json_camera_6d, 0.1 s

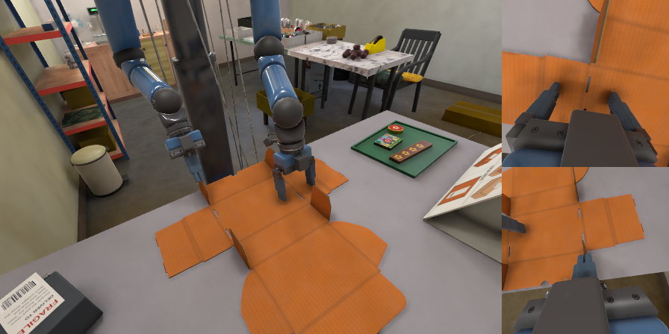R -144 29 657, 37 93 5, -86 37 -36, 2. L 132 61 682, 19 87 45, -86 37 -35, 94. Base. Camera 495, -9 -79 -61
{"right": {"position": [-0.144, 0.029, 0.657], "rotation": [0.350, -0.088, -0.933, -0.859, 0.367, -0.357], "gripper": 0.002}, "left": {"position": [0.132, 0.061, 0.682], "rotation": [0.477, 0.322, -0.817, -0.858, 0.371, -0.355], "gripper": 0.094}, "base": [0.000, 0.000, 0.000]}

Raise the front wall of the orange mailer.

{"right": {"position": [-0.137, 0.034, 0.645], "rotation": [0.399, 0.046, -0.916, -0.858, 0.370, -0.355], "gripper": 0.003}, "left": {"position": [0.133, 0.071, 0.692], "rotation": [0.479, 0.326, -0.815, -0.857, 0.374, -0.354], "gripper": 0.094}, "base": [0.000, 0.000, 0.000]}
